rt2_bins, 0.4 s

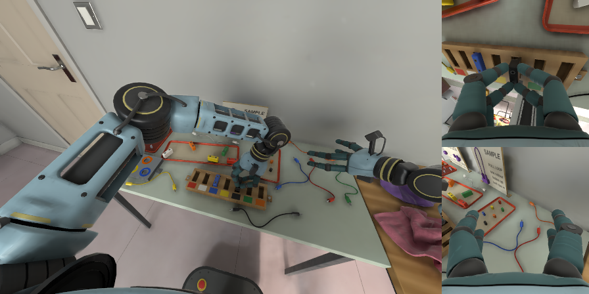R 533 -250 153, 70 54 -47, 61 -79 0, 112, tips 19 -66 131, 19 66 131, -19 66 131, -19 -66 131. L 423 10 55, -15 28 -95, -7 -96 -27, 11, tips 19 10 129, 19 -17 131, -19 -10 130, -19 6 127. Base. Camera 131 17 514, 69 16 -71, 22 -97 0

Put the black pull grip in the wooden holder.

0 128 128 128 128 128 128 0 128 128 128 128 128 128 128 128 128 128 128 128 128 130 124 115 141 129 255 128 127 128 128 127 129 128 127 129 128 127 128 128 128 128
